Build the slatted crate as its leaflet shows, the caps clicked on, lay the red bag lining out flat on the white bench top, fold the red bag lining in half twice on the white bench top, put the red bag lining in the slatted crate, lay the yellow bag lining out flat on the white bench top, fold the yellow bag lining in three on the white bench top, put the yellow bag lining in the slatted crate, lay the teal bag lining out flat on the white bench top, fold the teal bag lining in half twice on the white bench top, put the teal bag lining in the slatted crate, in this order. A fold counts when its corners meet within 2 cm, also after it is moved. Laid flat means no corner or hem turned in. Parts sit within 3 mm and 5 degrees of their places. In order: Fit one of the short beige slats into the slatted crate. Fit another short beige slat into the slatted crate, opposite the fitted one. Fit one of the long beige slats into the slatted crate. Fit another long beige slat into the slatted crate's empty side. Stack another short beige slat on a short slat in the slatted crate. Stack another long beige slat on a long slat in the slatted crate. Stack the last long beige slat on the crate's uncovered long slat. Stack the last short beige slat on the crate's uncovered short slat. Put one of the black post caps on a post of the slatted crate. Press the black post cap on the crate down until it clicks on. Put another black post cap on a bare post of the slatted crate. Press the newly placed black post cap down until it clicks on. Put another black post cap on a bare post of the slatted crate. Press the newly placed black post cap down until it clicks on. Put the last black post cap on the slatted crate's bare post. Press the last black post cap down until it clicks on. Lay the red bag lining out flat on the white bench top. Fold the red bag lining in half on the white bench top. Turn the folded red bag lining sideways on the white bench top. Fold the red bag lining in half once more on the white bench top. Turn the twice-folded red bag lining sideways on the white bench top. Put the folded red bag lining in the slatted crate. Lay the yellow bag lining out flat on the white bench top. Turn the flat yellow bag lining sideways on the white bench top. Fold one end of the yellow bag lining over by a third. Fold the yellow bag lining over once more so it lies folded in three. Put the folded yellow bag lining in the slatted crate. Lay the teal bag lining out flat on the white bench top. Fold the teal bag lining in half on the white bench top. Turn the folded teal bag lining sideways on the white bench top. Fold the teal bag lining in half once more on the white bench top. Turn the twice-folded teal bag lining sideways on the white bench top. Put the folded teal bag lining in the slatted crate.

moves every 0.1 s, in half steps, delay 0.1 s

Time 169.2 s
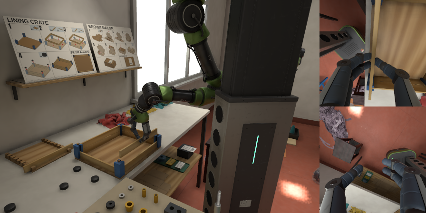C517 R687562563500600508501508400044t500469646i512530646m488530646e644567494 L479606466503600499417503555002t500510644i512491645m488491646e572552488

L499522497
L499524497
L499520497500500500500
L499516497
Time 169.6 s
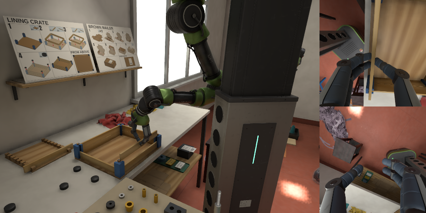C517 R687562563500600508501508400044t500469646i512530646m488530646e644567494 L479609466502600500416502554002t500510644i512491645m488491646e572552489

hold
hold
hold
hold
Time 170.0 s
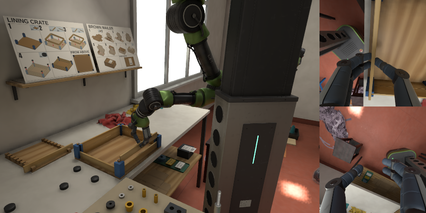C517 R687562563500600508501508400044t500469646i512530646m488530646e644567494 L479611466502600500416502555002t500510644i512491645m488491646e572552489

L500508500
L500514500
L500524500
L499528497
L499528497
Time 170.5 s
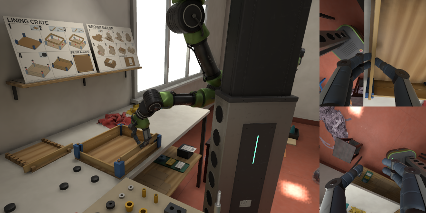C517 R687562563500600508501508400044t500469646i512530646m488530646e644567494 L479614466502600500416502555002t500510644i512491645m488491646e572552488

L499522497t500483492i500518490m500519489
L499514497t500494498i500507497m500507497
Lt500501500i500499500m500499500
L498504499t500502500i500498500m500498500
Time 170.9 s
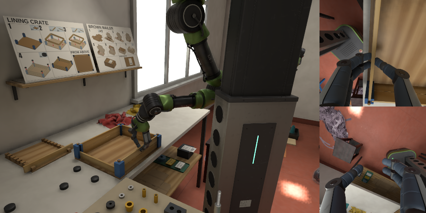C517 R687562563500600508501508400044t500469646i512530646m488530646e644567494 L480617466502600500416502555002t500510645i512490645m488491646e572552489

Lt500502500i500498500m500498500
hold
hold
L499500497
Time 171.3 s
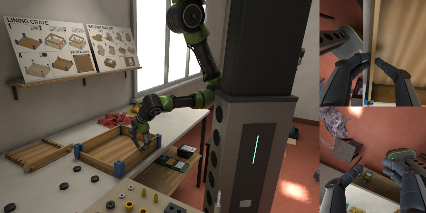C517 R687562563500600508501508400044t500469646i512530646m488530646e644567494 L479618466502600500416502555008t500513645i512488646m488488647e572552488

hold
L499498497
L499494497
L496482499
L488468498
L469456498
